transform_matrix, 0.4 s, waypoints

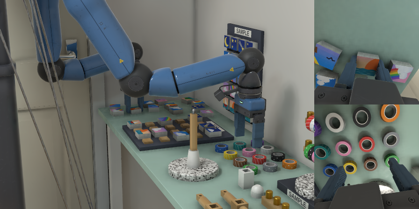R 549 -362 77, 0 0 -100, 0 -100 0, 94. L 391 263 16, 0 0 -100, -100 -7 0, 41. Base. Camera -149 -1628 568, 31 91 -26, 95 -32 -1
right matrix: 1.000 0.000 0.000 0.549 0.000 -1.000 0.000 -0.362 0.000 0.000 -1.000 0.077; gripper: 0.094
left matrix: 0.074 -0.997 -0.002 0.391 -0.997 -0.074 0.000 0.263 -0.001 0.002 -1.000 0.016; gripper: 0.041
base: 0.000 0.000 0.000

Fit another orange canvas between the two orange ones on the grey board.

right matrix: 1.000 0.000 0.000 0.549 0.000 -1.000 0.000 -0.362 0.000 0.000 -1.000 0.078
left matrix: 0.109 -0.994 0.000 0.390 -0.994 -0.109 0.001 0.256 -0.001 0.000 -1.000 0.058; gripper: 0.031
